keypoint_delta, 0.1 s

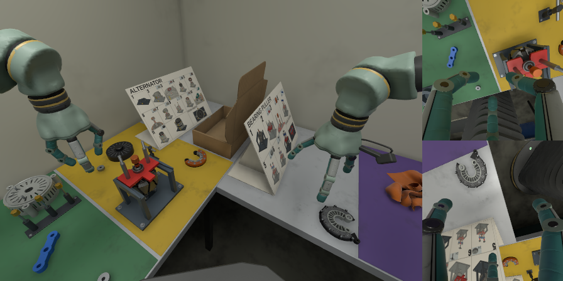R 286 362 327, 0 100 0, -99 0 -15, 142, tips 0 -82 147, 71 41 147, -71 41 147. L -316 322 333, 0 100 1, 37 -1 93, 53, tips 0 34 146, 30 -17 147, -30 -17 146. Base. Camera 1390, 0 62 79, 100 0 0

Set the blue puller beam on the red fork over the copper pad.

R500500500500500500500500500 L452525462515501487487501513t500500500i500500500m500500500 B500500500
